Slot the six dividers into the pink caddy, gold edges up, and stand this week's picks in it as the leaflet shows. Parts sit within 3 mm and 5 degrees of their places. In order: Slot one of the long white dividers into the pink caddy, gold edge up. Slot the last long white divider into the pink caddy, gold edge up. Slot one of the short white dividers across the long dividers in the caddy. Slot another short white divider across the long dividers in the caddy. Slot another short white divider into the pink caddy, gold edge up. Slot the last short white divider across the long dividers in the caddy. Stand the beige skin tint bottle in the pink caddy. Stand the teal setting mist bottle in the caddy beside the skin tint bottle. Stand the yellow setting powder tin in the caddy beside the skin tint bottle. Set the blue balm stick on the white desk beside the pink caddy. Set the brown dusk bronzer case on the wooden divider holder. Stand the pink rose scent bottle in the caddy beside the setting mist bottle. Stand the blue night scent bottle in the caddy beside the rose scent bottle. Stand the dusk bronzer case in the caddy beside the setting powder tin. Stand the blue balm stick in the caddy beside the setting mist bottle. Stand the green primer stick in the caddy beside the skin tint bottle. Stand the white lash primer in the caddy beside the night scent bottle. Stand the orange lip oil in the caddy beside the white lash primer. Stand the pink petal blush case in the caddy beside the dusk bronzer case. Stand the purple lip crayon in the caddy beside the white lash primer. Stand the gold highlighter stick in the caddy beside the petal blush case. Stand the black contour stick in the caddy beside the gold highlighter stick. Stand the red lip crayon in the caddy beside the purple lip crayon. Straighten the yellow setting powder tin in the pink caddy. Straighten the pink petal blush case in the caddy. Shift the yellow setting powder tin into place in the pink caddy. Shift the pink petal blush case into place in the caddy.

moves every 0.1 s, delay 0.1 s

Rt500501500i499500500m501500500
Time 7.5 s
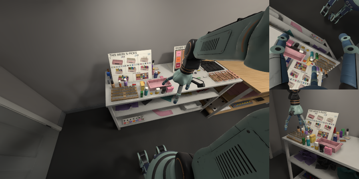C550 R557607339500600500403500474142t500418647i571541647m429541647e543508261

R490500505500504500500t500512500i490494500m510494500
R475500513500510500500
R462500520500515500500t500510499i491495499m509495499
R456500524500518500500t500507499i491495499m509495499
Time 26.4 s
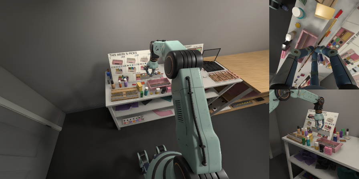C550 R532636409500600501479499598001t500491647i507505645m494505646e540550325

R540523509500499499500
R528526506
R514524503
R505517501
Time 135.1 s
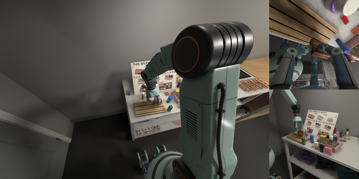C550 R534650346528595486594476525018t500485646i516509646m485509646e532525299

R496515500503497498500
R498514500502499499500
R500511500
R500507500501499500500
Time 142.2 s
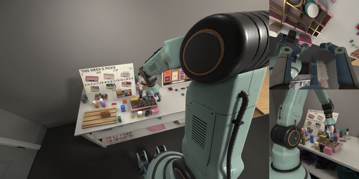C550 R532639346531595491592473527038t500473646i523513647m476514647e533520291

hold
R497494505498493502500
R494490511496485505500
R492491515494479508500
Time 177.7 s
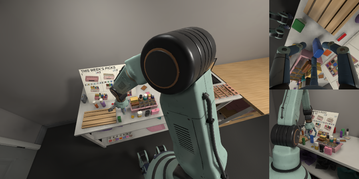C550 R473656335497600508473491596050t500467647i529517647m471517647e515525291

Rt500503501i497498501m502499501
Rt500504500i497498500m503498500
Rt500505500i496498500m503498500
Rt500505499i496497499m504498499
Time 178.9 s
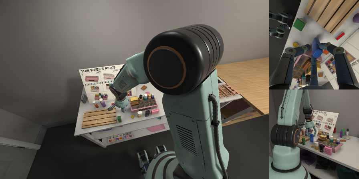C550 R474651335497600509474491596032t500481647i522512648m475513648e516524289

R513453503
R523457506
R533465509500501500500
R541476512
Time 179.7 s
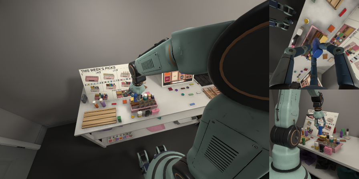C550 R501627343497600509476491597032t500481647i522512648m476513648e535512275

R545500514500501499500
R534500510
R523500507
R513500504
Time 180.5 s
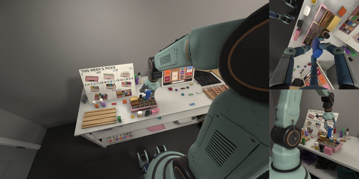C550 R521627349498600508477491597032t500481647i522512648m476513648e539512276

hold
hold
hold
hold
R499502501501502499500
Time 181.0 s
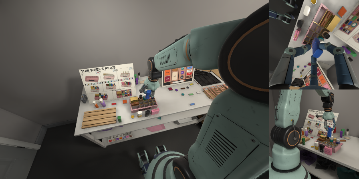C550 R521627349498600508477491597032t500481647i522512648m476513648e539512276

R497505502502504498500
R498516501501503498500
R500527501
R500533501
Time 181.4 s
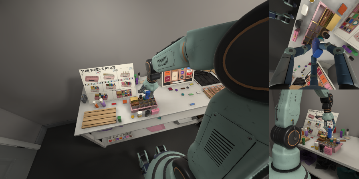C550 R520630350501600510480490598032t500481647i522512648m476513648e538513278

R500533501
R500533500501500500500
R500533500
R500527500
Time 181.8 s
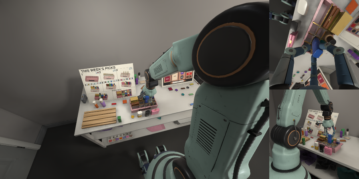C550 R520645350501599510480490598032t500481647i522512648m476513648e536517287

R500520500
R500511500
hold
hold
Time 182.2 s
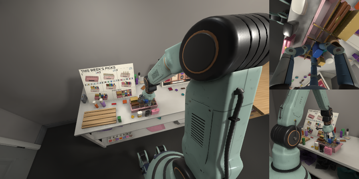C550 R520654350501599510480490598032t500481647i522512648m476513648e534521293

hold
Rt500497499i502501499m497502500
hold
Rt500496500
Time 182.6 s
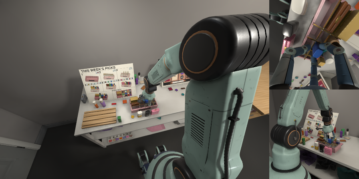C550 R520654350501599510480490598032t500481647i523512648m475513648e534521293

Rt500497501i504502501m498501500
Ri504503501
Ri503502500m498501499
Rt500499500i502502499m498502499
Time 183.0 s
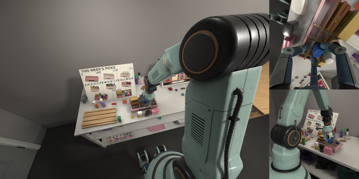C550 R520654350501599510480490598041t500476647i526514648m472515648e534521293

Ri502502499
hold
Rm500500499
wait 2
R500492499
R500483499
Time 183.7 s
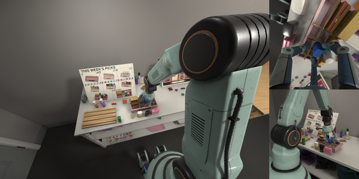C550 R520654350501599510480490598045t500475647i529517647m471516647e534521293

R500481500
R500486500
R500493500
R500498500
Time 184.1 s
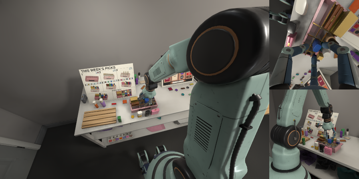C550 R520647350501599511480490597045t500475647i529517647m471517647e535518288

hold
hold
R499488509500499500500t500490500i501501500m499501500
R498477520500496500500
R496481535501488501500
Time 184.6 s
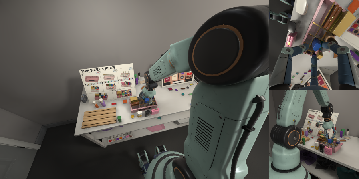C550 R520644351501599510480490597047t500473647i529517647m471517647e536517287

R495491546502479502500
R495497551502476502500
R494499552503475502500
R494500551504475502500
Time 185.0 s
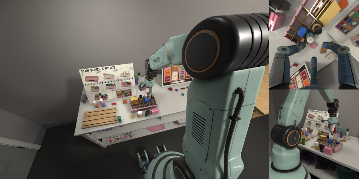C550 R518639370496599512455488589054t500465647i530518647m470517647e535522295

R494499551505475501500
R495500551506475501500
R495500551506475501500
R495500551506475501500
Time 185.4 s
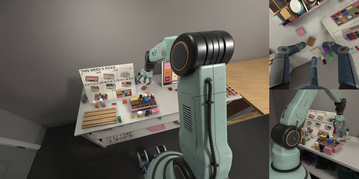C550 R515639392489598515426482565054t500465647i530518647m470517647e535532309

R494500551506475501500
R493501552507476501500
R491503549507480501500
R484511540505488500500
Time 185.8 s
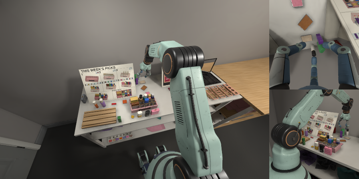C550 R512639414482597517408477532054t500465647i530518647m470517647e535548322

R476519529
R476520516501499500500
R482515504
R491508499
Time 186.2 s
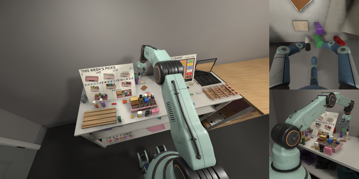C550 R504646427480596518405476520054t500465647i530518647m470517647e531567332

R495504499
R498502500
hold
hold
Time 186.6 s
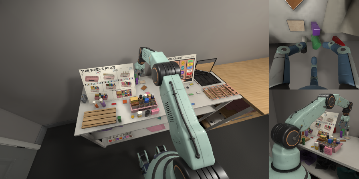C550 R501648427480596519405476520054t500465647i530518647m470517647e530568332

hold
hold
R499512501500502500500
R499523501500504500500
R499524501
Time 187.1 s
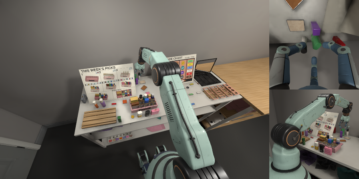C550 R501648427480596519405476521054t500465647i530518647m470517647e530568332

R500516501
R500508500
R500503500
hold
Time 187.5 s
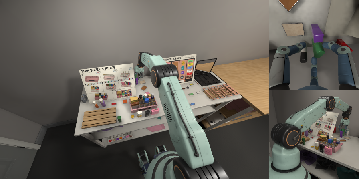C550 R501657427480596519406476524054t500465647i530518647m470517647e529572333

hold
Rt500504501i498498501m502499501
Rt500503501
Rt500503501
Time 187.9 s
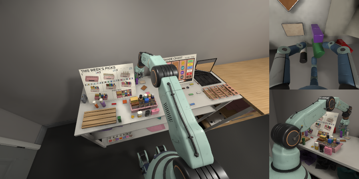C550 R501658428480596520406476524051t500467648i530517647m470517647e529572333

Rt500504500i498499501m502499501
Rt500505500i497499501m502499501
Rt500505499i497498500m503498500
Rt500505500i496498500m504498500
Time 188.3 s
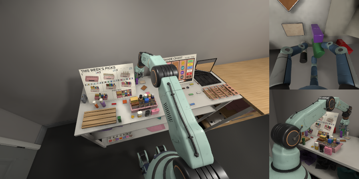C550 R501657428480596520406476524044t500472648i527516649m473516648e529572333

Rt500505499i496497499
Rt500505499i496498499m504498499
Rt500505499i496498499m504498499
Ri495498499m504497499
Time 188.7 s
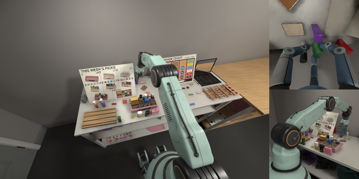C550 R501657428480596520406476524036t500477647i524513648m475514648e529572333

Rm504498499
R500497500i496499499
R502483500m504500499
R505466500
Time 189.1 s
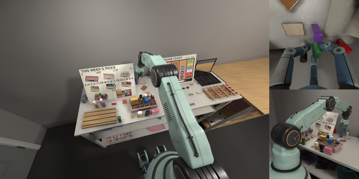C550 R501656427480596519406476524032t500481647i523512648m476512648e529572333

R508454501
R510448502
R511446502
R512447501
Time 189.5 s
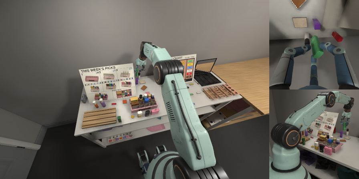C550 R504636428480596520406476524032t500481647i523512648m476513648e531565331

R512446501
R511449497
R508461484
R506473470500501500500
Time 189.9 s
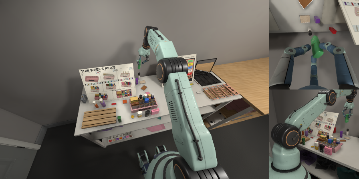C550 R509614428480596520406476524032t500481647i523512648m476513648e534561330

R504484458499507500500
R501494450498516499500
R499499445497523499500
R499501444497525499500
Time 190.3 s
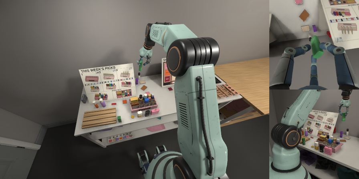C550 R510608409484596522411477539032t500481647i523512648m476513648e535536313

R500501444498525498500
R500501445498524498500
R500501445499524499500
R500502445499525500500
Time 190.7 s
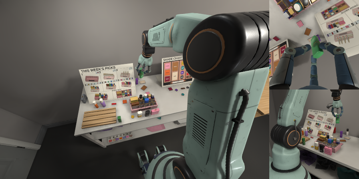C550 R511608385494597524431478569032t500481647i523512648m476513648e535520292

R500501444500525500500
R500501444501525499500
R500504447501523500500
R500511449501521500500
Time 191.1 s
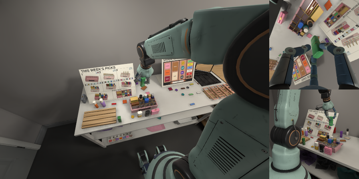C550 R511608361503596527460477589032t500481647i523512648m476513648e538511273

R500524462501514500500
R499539479500506500500
R499541493499502500500
R500532499
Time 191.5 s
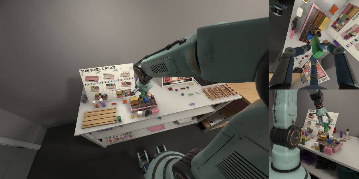C550 R511621347508596527476475594032t500481647i523512648m476513648e540509266

R500519500
R500509499
R500503500
hold
